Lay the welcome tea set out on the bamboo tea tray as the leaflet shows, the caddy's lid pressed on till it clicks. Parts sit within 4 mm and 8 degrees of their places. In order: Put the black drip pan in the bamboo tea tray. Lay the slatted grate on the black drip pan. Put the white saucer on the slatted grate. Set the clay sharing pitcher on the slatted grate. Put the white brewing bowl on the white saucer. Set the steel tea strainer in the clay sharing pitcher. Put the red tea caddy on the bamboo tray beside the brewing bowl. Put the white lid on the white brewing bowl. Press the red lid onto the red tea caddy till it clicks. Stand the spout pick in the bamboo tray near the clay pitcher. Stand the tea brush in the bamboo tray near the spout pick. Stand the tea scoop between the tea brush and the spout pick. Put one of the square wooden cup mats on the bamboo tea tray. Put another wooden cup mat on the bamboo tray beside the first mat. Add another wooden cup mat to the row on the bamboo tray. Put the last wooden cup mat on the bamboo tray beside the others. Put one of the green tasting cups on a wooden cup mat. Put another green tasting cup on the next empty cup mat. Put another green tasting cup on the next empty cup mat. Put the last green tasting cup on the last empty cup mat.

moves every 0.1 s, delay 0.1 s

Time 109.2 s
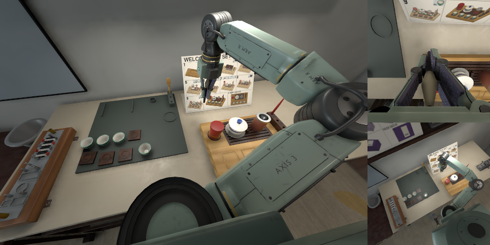C550 R528586363500600501598500521006e573541285 E489550

R554497484
R555497486
R555497487
R554497487
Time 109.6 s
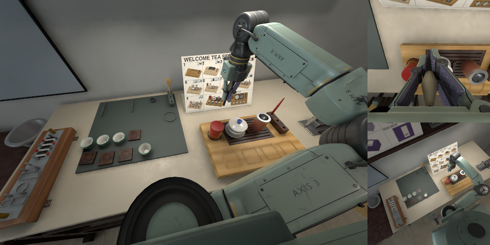C550 R551584356499600501598500521006e579544273 E489550

R555496487
R554497488
R556498488
R555499488
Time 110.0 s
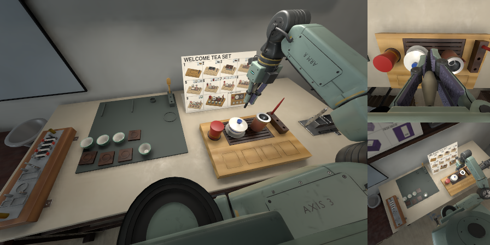C550 R573583351499600500598501521006e582546265 E489550

R555500487
R553503486
R554507485
R551512484
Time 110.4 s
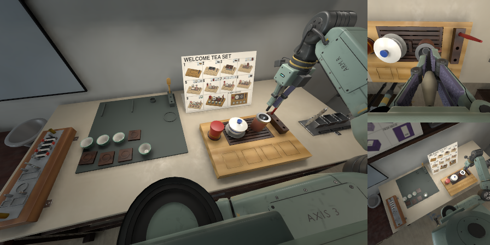C550 R596583346499600500598501521006e583548260 E489550

R548518483
R539526485
R529532488
R516529493
